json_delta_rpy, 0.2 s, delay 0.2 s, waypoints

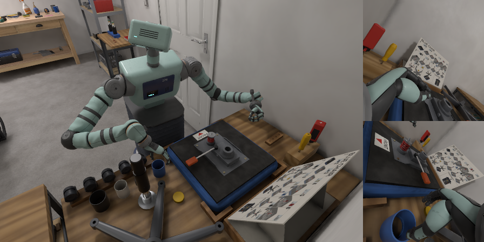R 463 -158 113, 4 0 -100, 75 66 3, 68, tips 13 -1 104, 18 80 105, 4 79 105. L 515 360 188, 16 -98 -8, -99 -16 1, 0, tips 12 -35 104, 18 -42 105, 4 -41 105. Base. Camera 1040 -335 839, -68 36 -64, 49 87 -3

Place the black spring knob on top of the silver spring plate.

{"right": {"position": {"x": -4.2, "y": -89.3, "z": -30.0}, "rotation": {"roll": -0.1, "pitch": 1.8, "yaw": 1.9}, "grip": 0.85, "thumb": {"thumb_x": 0.0, "thumb_y": -0.3, "thumb_z": 0.0}, "index": {"index_x": 0.0, "index_y": 0.2, "index_z": 0.0}, "middle": {"middle_x": 0.0, "middle_y": 0.2, "middle_z": 0.0}}, "left": {"position": {"x": 0.1, "y": 0.5, "z": -0.5}, "thumb": {"thumb_x": 1.0, "thumb_y": -2.2, "thumb_z": -0.9}, "index": {"index_x": -0.7, "index_y": 2.3, "index_z": -0.9}, "middle": {"middle_x": -0.6, "middle_y": 1.1, "middle_z": 0.1}}, "base": {"forward": 0.0, "left": 0.1, "turn_left": 0.0}}
